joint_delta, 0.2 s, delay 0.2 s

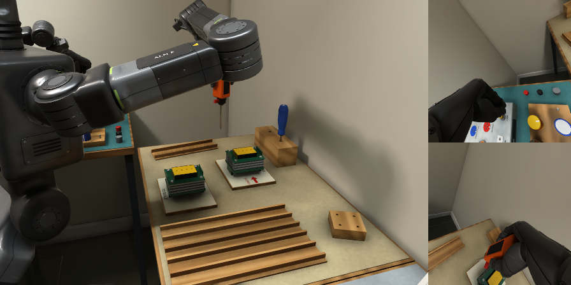R joints 114 39 -93 101 73 -82 67, 540 -149 270, 0 -2 -100, 100 -6 0, 36, tips 16 21 124, 20 71 125, 4 72 125, -13 72 122, -28 68 109. L joints 100 99 -82 133 78 -71 37, 358 380 202, 1 -1 -100, -100 0 -1, 0, tips 14 -41 125, 21 -51 126, 4 -52 125, -13 -51 122, -27 -53 109. Torso joints 259. Base. Camera -229 -812 529, 68 60 -42, 67 -75 0

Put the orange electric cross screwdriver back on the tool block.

R478414465285458496486485t501539485i500478494m500489496r501493498l500500500 Lt501497499i500500500r500501500l500500500 B500500500
